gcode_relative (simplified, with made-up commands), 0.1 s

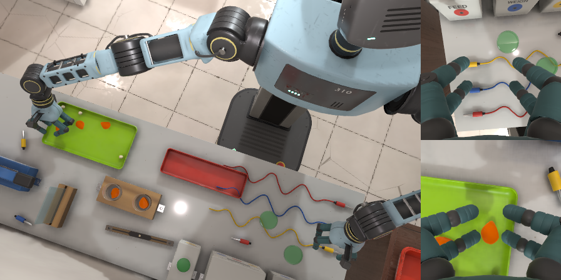R 379 -721 28, 51 7 -86, 14 -99 0, 25, tips 19 -20 109, 19 20 109, -19 21 109, -19 -21 110. L 439 198 146, 37 -4 -93, -9 -100 0, 53, tips 18 35 131, 19 -34 131, -19 -34 131, -19 35 131. Base. Camera 453 -163 1136, -19 -5 -98, -32 95 1

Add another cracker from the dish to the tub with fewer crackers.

T1 G91 G1 X-1.0 Y1.4 Z-2.9 A0.0 B0.2 C0.0 S15.7
T1 M100 (thumb) 0.0 2.5 0.0
T1 M100 (index) 0.0 -2.5 0.1
T1 M100 (middle) 0.0 -2.5 0.1
T1 M100 (ring) 0.0 2.5 0.1
T2 G91 G1 X0.0 Y0.0 Z0.0 A0.0 B0.0 C0.0 S53.5
